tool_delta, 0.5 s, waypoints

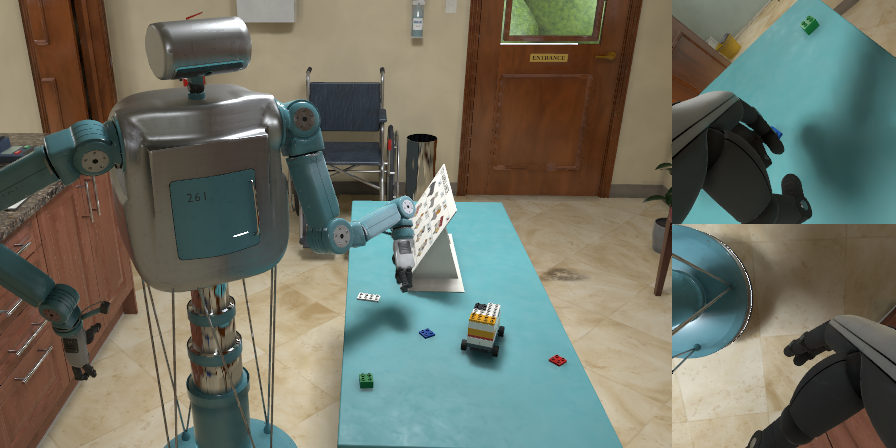R -603 941 1375, 3 55 83, -9 83 -55, 96, tips 15 -12 123, 21 106 124, 4 106 125. L 179 911 1627, 1 100 1, -15 -1 99, 14, tips 17 -26 107, 17 -68 107, 6 -44 74. Base. Camera 1707, 0 40 92, 100 0 0

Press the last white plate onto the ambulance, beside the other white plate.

R500500500t500500500i500500500m500500500 L570583542501501547501t500500500i500500500m500500499
